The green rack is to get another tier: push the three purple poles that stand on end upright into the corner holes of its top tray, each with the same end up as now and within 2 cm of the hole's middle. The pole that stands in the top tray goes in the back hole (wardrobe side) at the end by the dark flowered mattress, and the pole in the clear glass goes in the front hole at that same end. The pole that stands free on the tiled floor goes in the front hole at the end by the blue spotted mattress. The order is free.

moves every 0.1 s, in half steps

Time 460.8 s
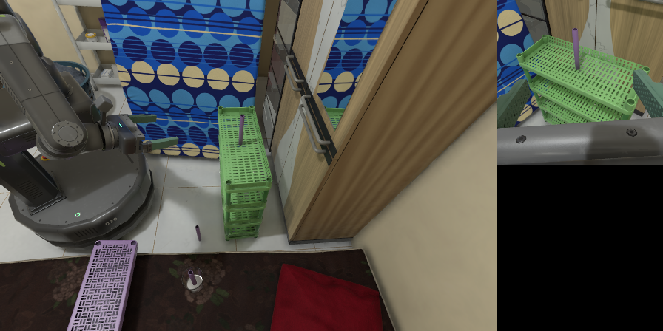C550 R452614373572534561566496425110e387508369

R500500502500500500497
R507502509500502502500
R518506522498504502489
R536514539499508506500
R552522555499512508482
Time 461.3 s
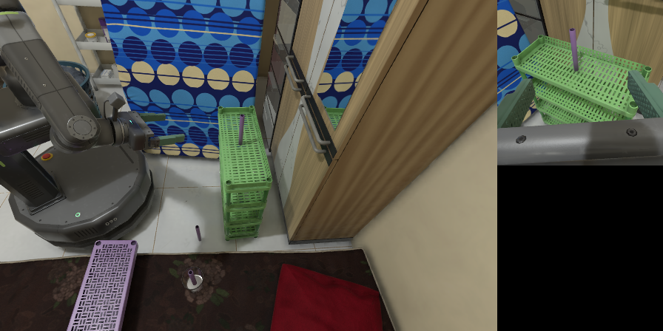C550 R458617379573537558562498422091e389508371

R561524566497514510500
R565526570497516510492
R565526572497518510500
R565528572497518510492
R567528572495520511500
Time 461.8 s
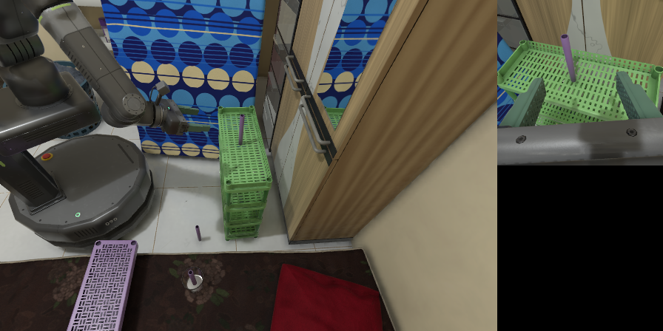C550 R476624397577545545550501413075e401508385

R567528572495520511492
R565526572495520511500
R565526570495522511493
R565526568495522509500
R563526564495520509496
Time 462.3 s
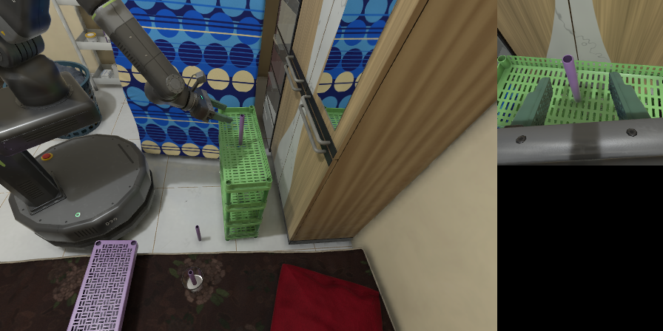C550 R494632415579555527532501405056e412511401

R549520553495518509500
R536512541496514504500
R520508524498508502500
hold
R500496502
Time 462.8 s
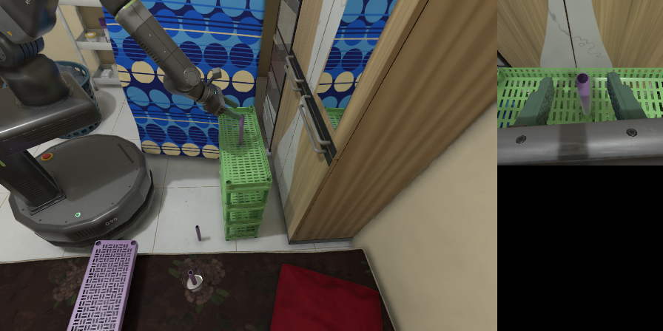C550 R502635423579558519524500403056e417515410

hold
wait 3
R498496498
hold
hold
R498502500500500500496
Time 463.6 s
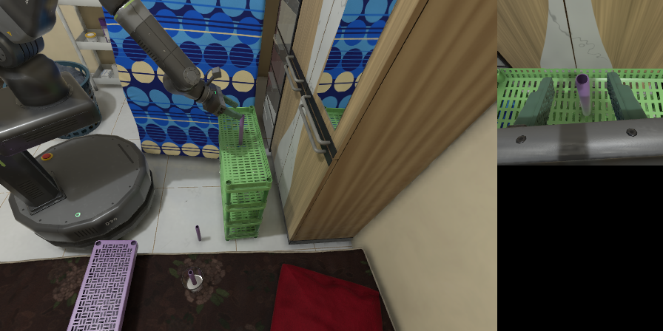C550 R502635423579558519524500403056e417514410

R504514502
R512532503500500500490
R521550506
R523560508498500500482
R521552506
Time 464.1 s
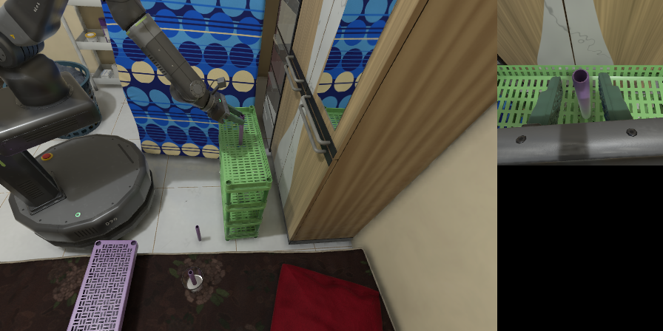C550 R506645424579559519524500403038e424523409

R517538504
R508518503
R500506502
hold
R498498500502500498462
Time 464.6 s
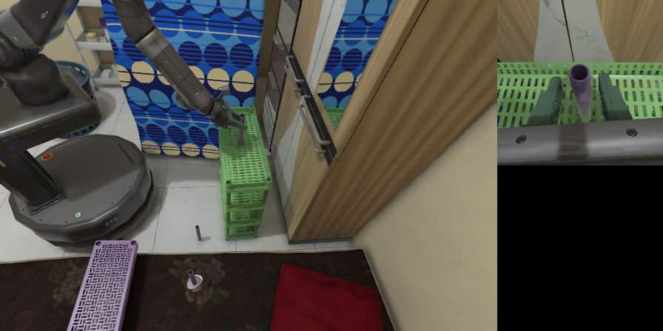C550 R508650424579559519524500403038e427528409

hold
R498498500500500500500
hold
hold
hold
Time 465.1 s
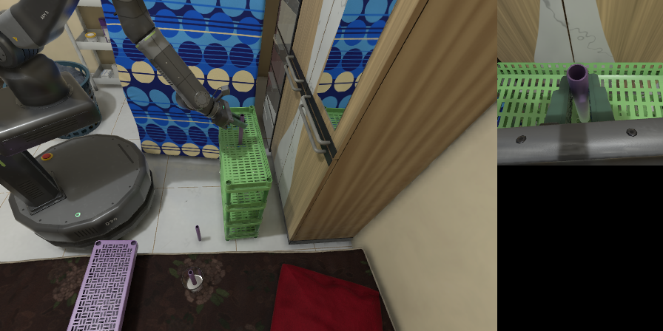C550 R508650424579558519524500403016e427528409

R500494500
R500478498
R500458498
R505436487500502500500
R515424470500504500500
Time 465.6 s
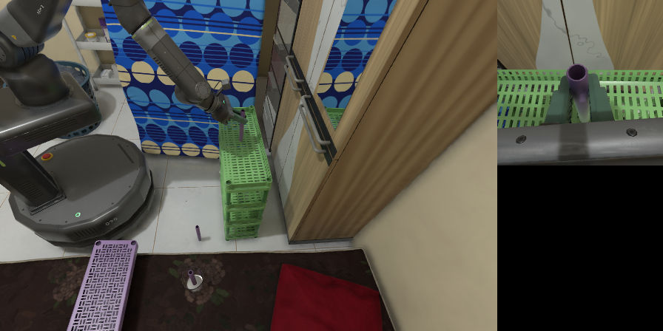C550 R509642423579558519523500403016e423522410

R531442443500506500500
R544470419500508500500
R551490407500510500500
R551494405498510500500
R551494407498510500500
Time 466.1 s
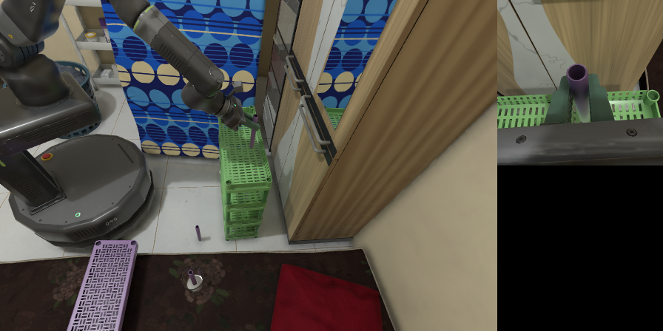C550 R520634402580558514517500401015e421521406

R551496405500508500500
R551496407500508498500
R548500411500508498500
R539506428
R529518445498504500500
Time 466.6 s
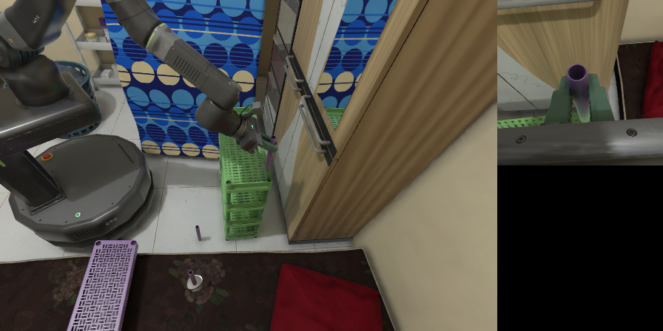C550 R533635379581558509511500401015e426531398

R515528470
R505530489
R500518496
R498506498
hold
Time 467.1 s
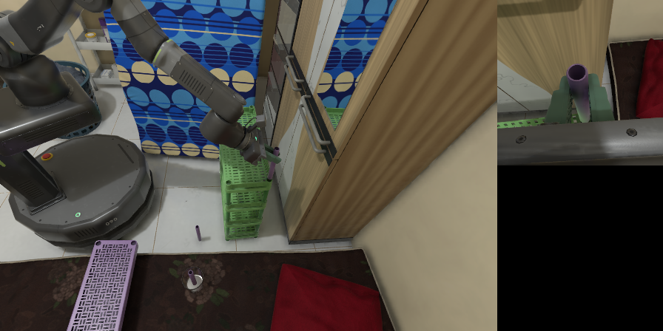C550 R535641374581558508510500400015e428536395

hold
R498502500
R500506500
R500514500
R498518500
R498526500
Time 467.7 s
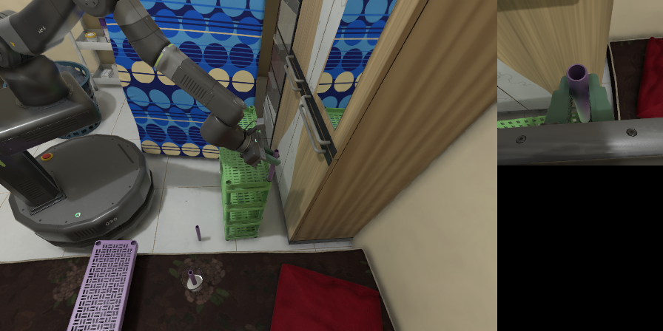C550 R535644374581558508510499400015e429539395

R498530500
R496538500
R496542500
R496538502
R496530502
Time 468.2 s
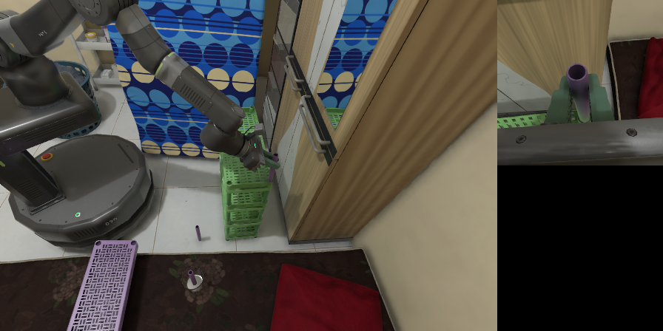C550 R535647374582557508510500400016e430542393

R496514504
R496498504
R498496504500500502500
R498496502
hold
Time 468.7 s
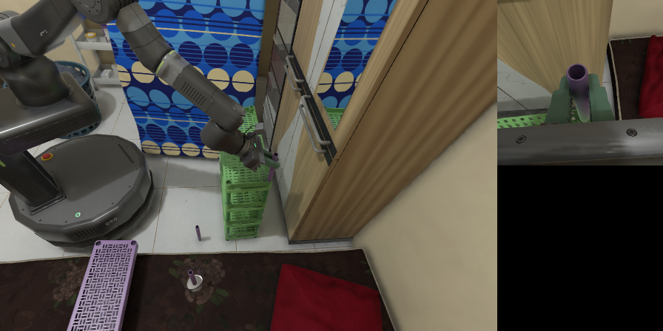C550 R535647374581558508510500400015e430541394

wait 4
R498494502
hold
hold
hold
R498496500500500500527
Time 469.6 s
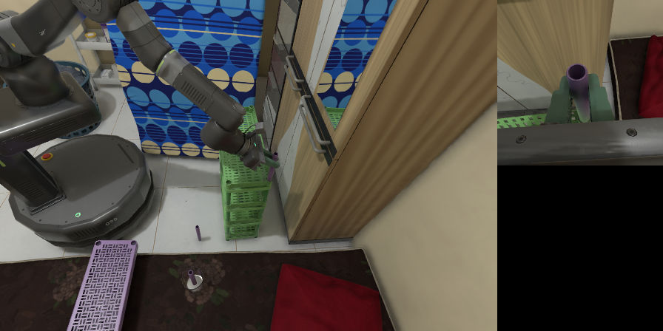C550 R535647374581558508510500400015e430541394

hold
hold
hold
hold
hold
R488496499500500500504
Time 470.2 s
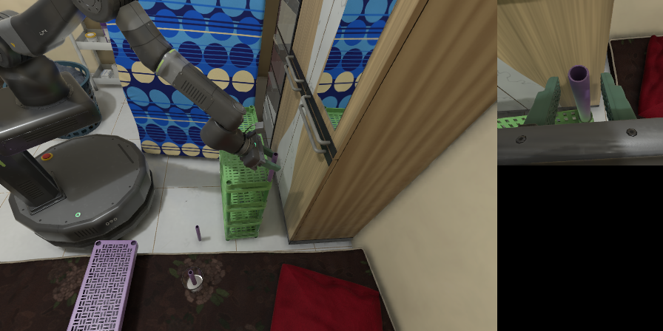C550 R535646374581558508510500400042e430540394

R470492497
R446492487500502500510
R427498475500504500500
R423512457500506500500
R434534438502512500500
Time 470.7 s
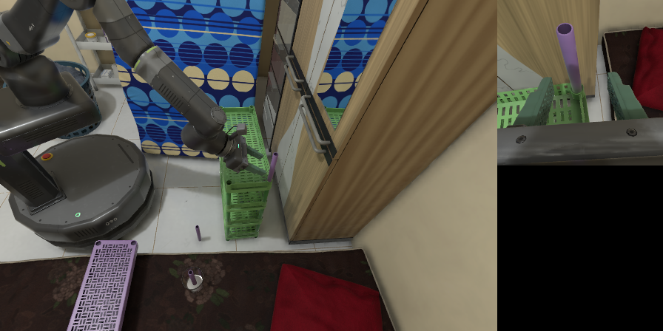C550 R521647369581558505507499400056e424534388

R445552427502516500500
R450562424500516500500
R449564429500516500500
R447564431500516500500
R447566435500516498500
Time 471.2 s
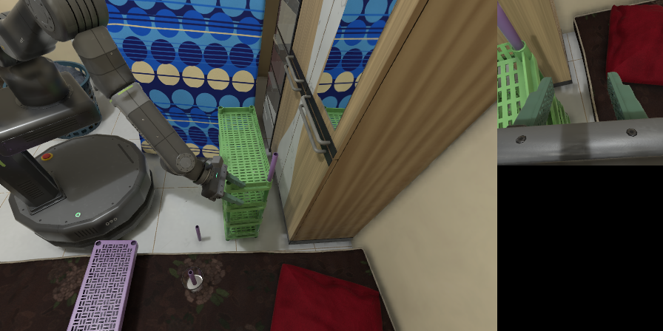C550 R506663350581558493492500400056e421543372

R446570437500516498500
R444570439500516500500
R442568441500514500500
R442570443500516500500
R440572446500516500500
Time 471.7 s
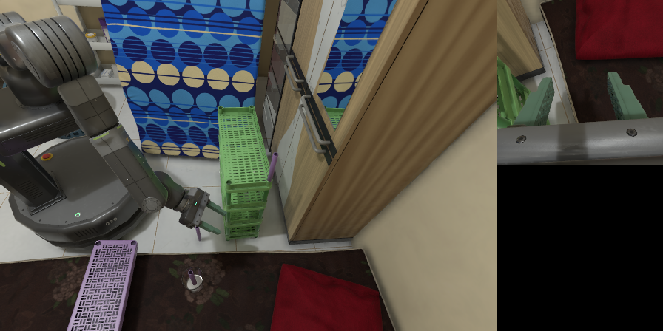C550 R491682334579558482477500403056e416558357

R441572448498516500500
R441572448498516500500
R439572448500516500500
R439572450500516498500
R439572452500516498500
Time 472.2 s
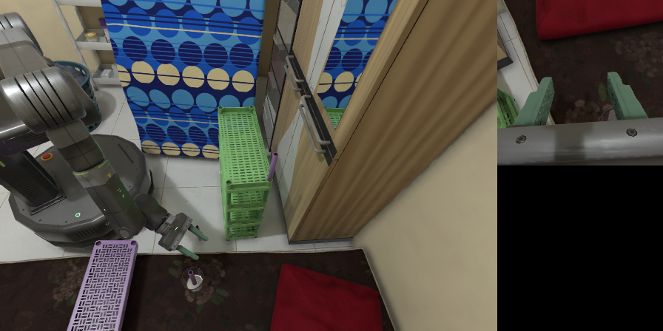C550 R475701320576558470463500407056e408576344

R439570456500516500500
R448560461500514500500
R461546472500510500500
R476526484
R489510495
